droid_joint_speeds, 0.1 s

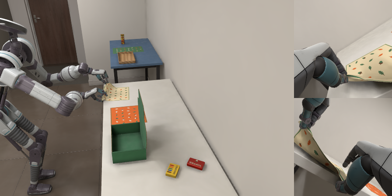R joints 81 18 -105 102 -33 -94 105, 698 114 17, 77 -2 -64, 64 -1 77, 30, tips 22 24 153, 22 94 155, 9 54 92. L joints 32 36 -10 118 13 -55 29, 735 305 89, 45 -1 -90, -90 1 -45, 0, tips 22 -47 154, 26 -65 155, 9 -56 78. Torso joints 465. Base. Camera 795 -1890 1041, 13 87 -47, 99 -16 -3

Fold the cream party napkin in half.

[0.04, 0.03, 0.01, 0.11, 0.02, -0.05, -0.05, 0.79, 0.000, 0.013, -0.001, 0.000, -0.010, 0.000, 0.000, 0.000, 0.000, 0.02, 0.00, 0.00, 0.00, 0.01, -0.01, 0.00, 1.00, 0.000, 0.000, 0.000, 0.000, 0.000, 0.000, 0.000, 0.000, 0.000, -0.006, 0.000, 0.000, 0.00]
